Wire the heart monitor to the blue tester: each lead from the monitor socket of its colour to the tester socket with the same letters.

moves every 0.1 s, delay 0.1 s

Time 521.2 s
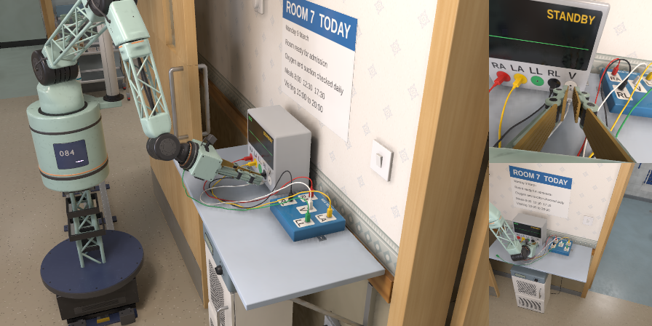C527 R504707618582550529533500406012e401559633

R509499502
R510500503
R511500504
R512500504
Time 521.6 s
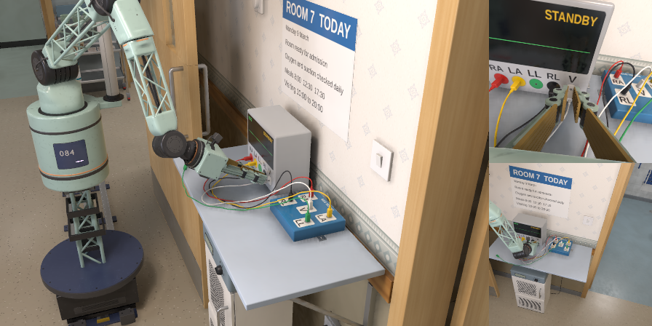C527 R507707619581551530534500406012e403559634

R512500504
R510500503
R508500502
hold
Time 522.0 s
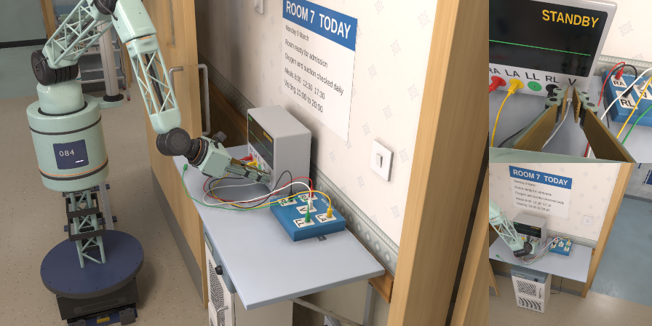C527 R509707620580552529534500406012e403559636

hold
R503500501
R499500500
R499500500
hold
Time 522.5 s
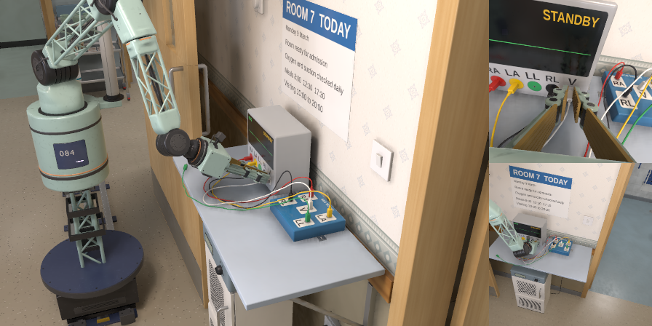C527 R509707620581551528533499406012e403559635

hold
R500500501500500500510
R499500501500500499509
hold
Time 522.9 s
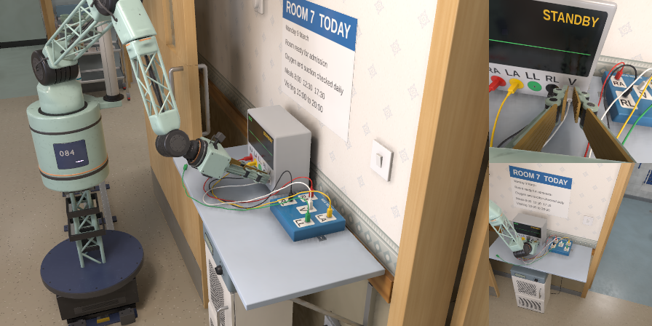C527 R509707620581551529534500406012e403559635

R500500499
hold
hold
hold
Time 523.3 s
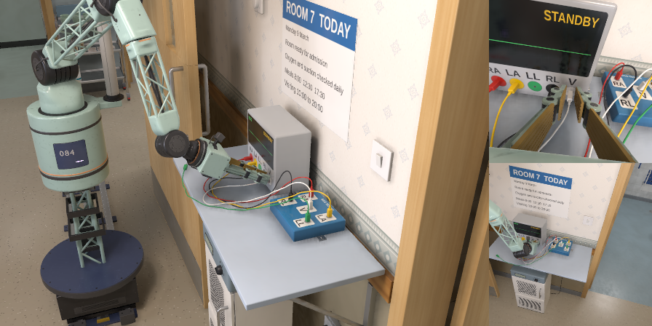C527 R509707620581551529534500406021e403559635

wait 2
R493492498
R484485497500499500500
R471482502500494501500
R464485510500488501500
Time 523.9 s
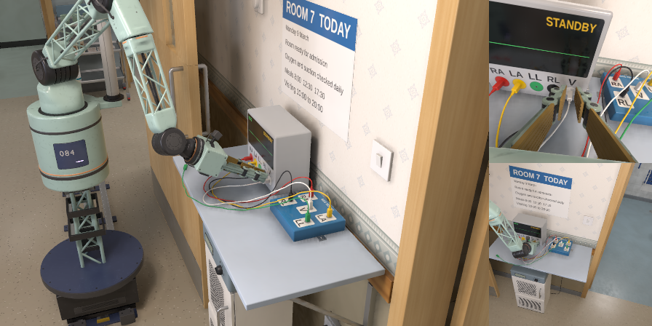C527 R505704619581551529534499406021e400556635

R460493520499482501500
R460502528499478501500
R462507532499476501500
R461508532500474502500
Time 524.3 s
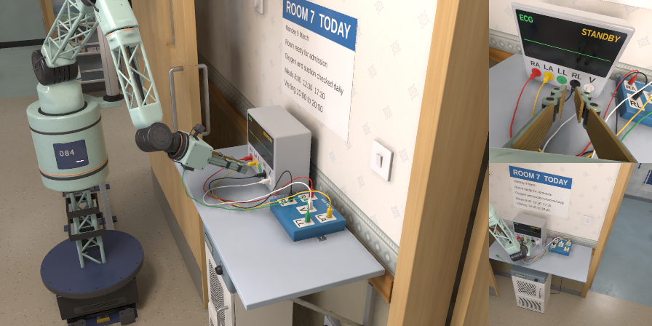C527 R486701628570553548557497418021e392552631

R460507531501474502500
R459507530501474502500
R457505529502475501500
R457505527503475501500
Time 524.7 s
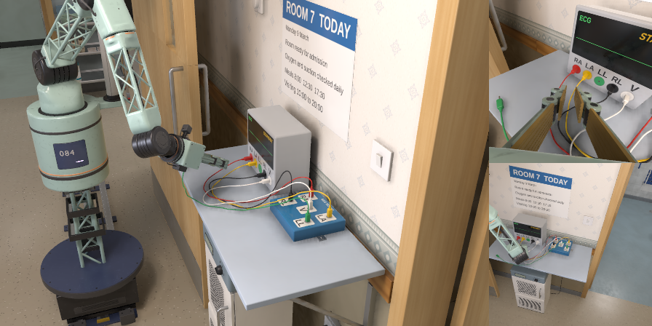C527 R468703641549554569582497443021e392555629

R456504526503475501500
R456503526503475501500
R458505525503476501500
R463508523502479502500
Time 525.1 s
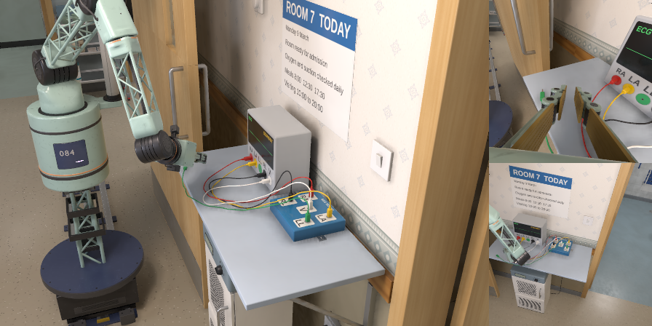C527 R449704652524551582596498474021e394558628

R474511519502484502500
R484511515501489501500
R493508507501494501500
hold
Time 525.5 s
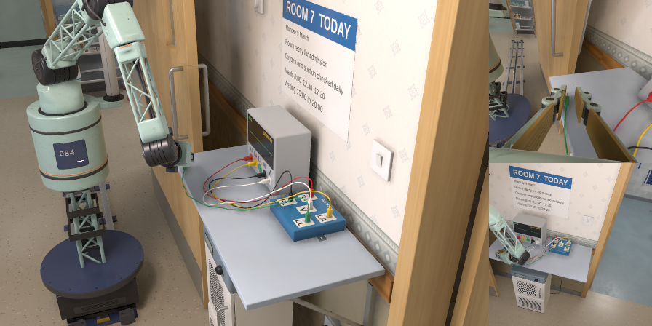C527 R439709660507550586600499492021e398562628

R500501500
hold
hold
hold
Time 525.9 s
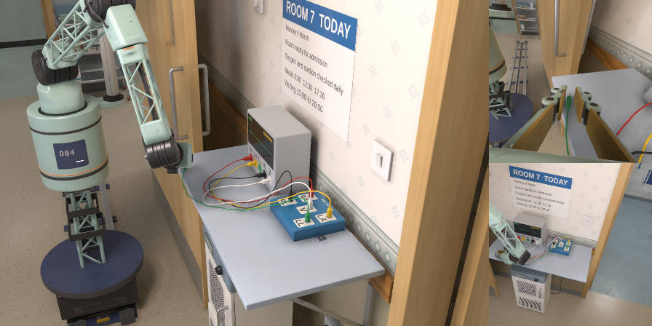C527 R439709660506550587600500493021e399562629

hold
R500509501
R500518502
R500517502
R500510501
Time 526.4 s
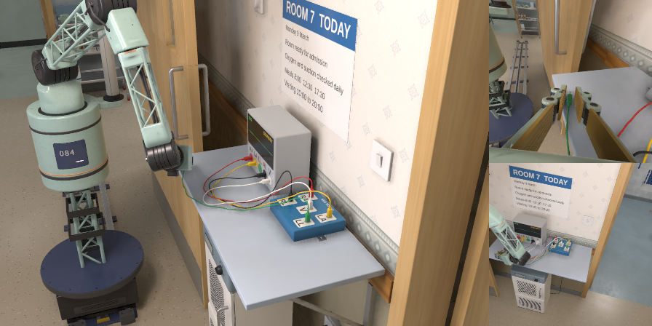C527 R439713660506550587600500494021e400565627

hold
hold
R500500500
hold
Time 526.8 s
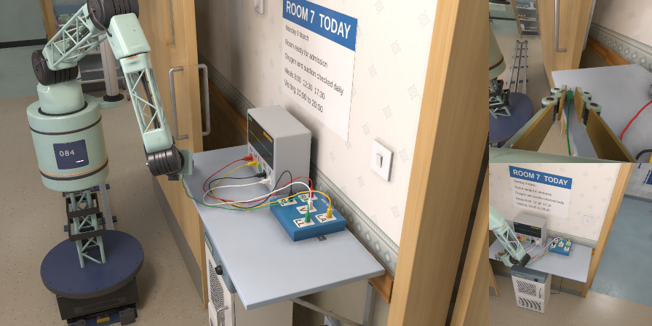C527 R439716660506549587600500493021e401568627

R500500500500500500479
hold
hold
hold
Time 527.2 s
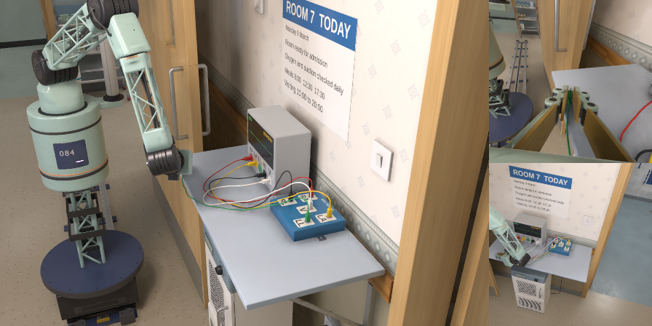C527 R439716660506550587600500493012e401567627

R501499499
R504493496499503500500
R509486492499507500500
R518484486498514500500
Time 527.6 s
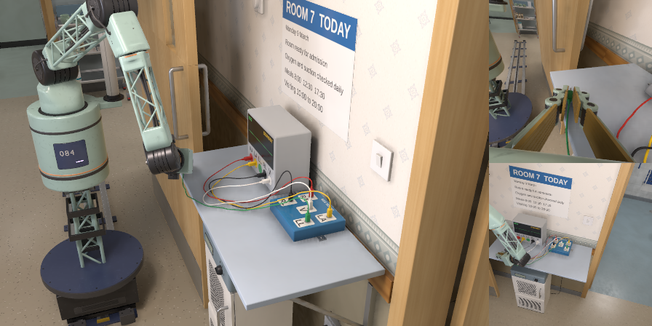C527 R441713659510550586599500489012e399565627

R529487482498521500500
R534491481498525500500
R536494482498527499500
R537496482498528499500
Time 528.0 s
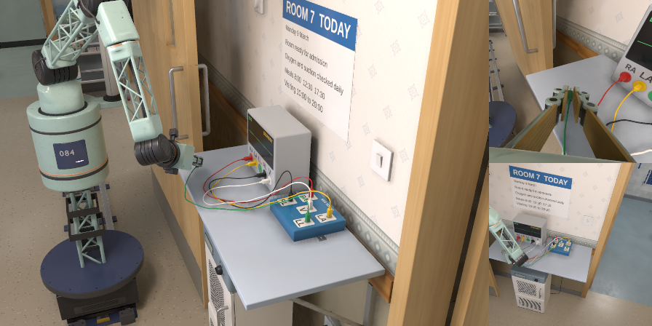C527 R453708652532553579592501461012e394559627

R537497481499528499500
R538498482499527499500
R538498483499527498500
R538499484500526498500
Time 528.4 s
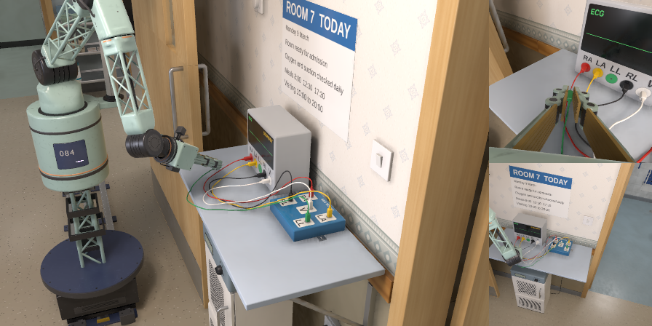C527 R472707644563553557567500426012e392553630

R538500485501525498500
R539500488501523498500
R538500492500521498500
R532500497500515498500
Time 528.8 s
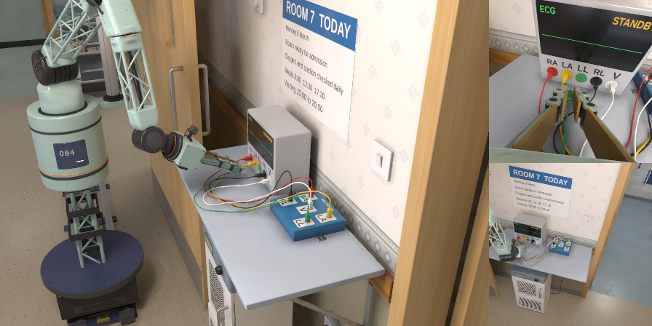C527 R489707639579550535540501408012e398552636

R524500500500508499500
R513500501500504499500
R504500501
hold
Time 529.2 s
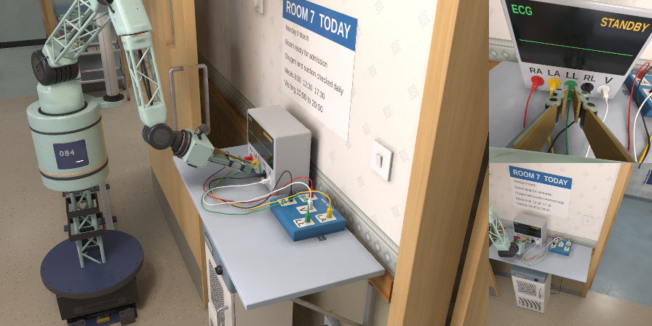C527 R495707639582550529533501405012e402552640

hold
hold
hold
hold
R504500501499500501500
